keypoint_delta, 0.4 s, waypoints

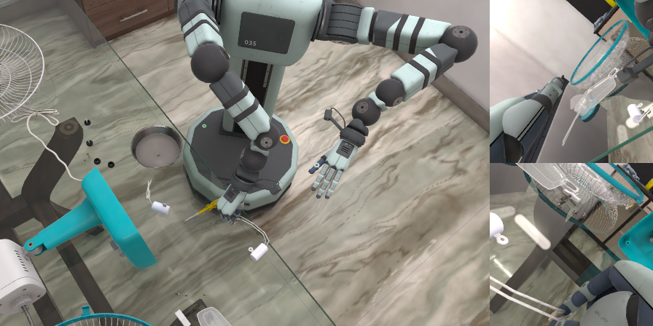R 85 1120 474, 14 98 -15, -74 0 -67, 0, tips 12 31 104, 14 46 105, 5 37 55, -8 34 49. L 306 962 529, -19 92 -34, 45 39 80, 24, tips 47 -87 62, 23 -122 80, 4 -125 91, -15 -121 82. Camera 1133, 9 86 51, 99 -11 0

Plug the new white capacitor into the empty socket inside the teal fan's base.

R503492501481503501483500500t503522490i504478489m500501497r500502498 L500500500502502503498498496t500500501i500500500m500495494r500500500
